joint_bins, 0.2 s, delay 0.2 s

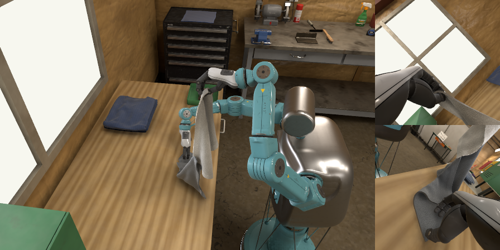R joints 91 28 -80 54 115 -76 -76, 612 -162 842, 0 0 -100, -10 100 0, 43, tips 15 18 124, 21 76 125, 4 76 125. L joints 148 21 -60 73 68 -97 42, 512 110 1432, 52 -8 -85, -84 12 -53, 0, tips 17 -41 124, 22 -55 125, 5 -56 125. Torso joints 209. Base. Camera 447 947 1979, 11 -76 -64, -99 -15 1

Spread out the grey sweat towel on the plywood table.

127 127 128 127 128 128 127 114 128 128 128 128 128 128 128 128 128 128 128 128 128 128 128 128 0 128 128 128 128 128 128 128 128 128 128 128 128 128
